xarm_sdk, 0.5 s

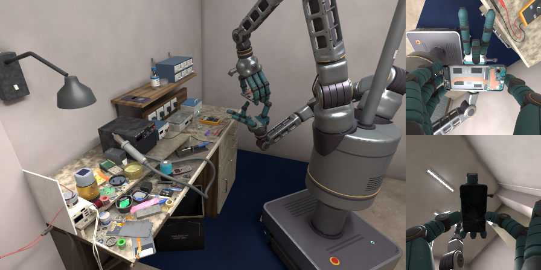R 485 284 984, 0 32 95, 1 95 -32, 58, tips 0 -44 218, 37 159 211, 0 42 221, -37 165 206. L 476 299 1033, -1 -30 -96, 100 -1 0, 160, tips 0 97 232, 37 -90 235, 0 -91 234, -37 -88 235. Camera -701 1115 1503, 81 -34 -47, -39 -92 -1
right.set_servo_cartesian([484.9, 283.8, 983.8, -18.7, 0.0, -0.3])
right.set_gripper_position(244)
right.move_thumb(0.0, -44.2, 218.4)
right.move_index(36.8, 159.4, 210.9)
right.move_middle(0.0, 42.0, 221.3)
right.move_ring(-36.8, 164.6, 206.2)
left.set_servo_cartesian([476.4, 298.8, 1033.2, -179.8, 17.2, 89.4])
left.set_gripper_position(673)
left.move_thumb(0.0, 97.3, 231.9)
left.move_index(36.8, -89.8, 234.8)
left.move_middle(0.0, -90.8, 234.3)
left.move_ring(-36.8, -88.0, 234.8)

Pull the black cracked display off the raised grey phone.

right.set_servo_cartesian([480.4, 290.3, 999.4, -21.9, 0.0, -0.4])
right.set_gripper_position(245)
right.move_thumb(0.0, -44.3, 218.4)
right.move_index(36.9, 165.5, 204.8)
right.move_middle(0.0, 42.0, 220.8)
right.move_ring(-36.9, 163.9, 206.5)
left.set_servo_cartesian([476.4, 298.9, 1033.5, -179.9, 17.2, 89.4])
left.set_gripper_position(610)
left.move_thumb(0.0, 68.1, 234.1)
left.move_index(36.9, -75.0, 235.9)
left.move_middle(0.0, -75.2, 235.6)
left.move_ring(-36.9, -75.8, 235.8)
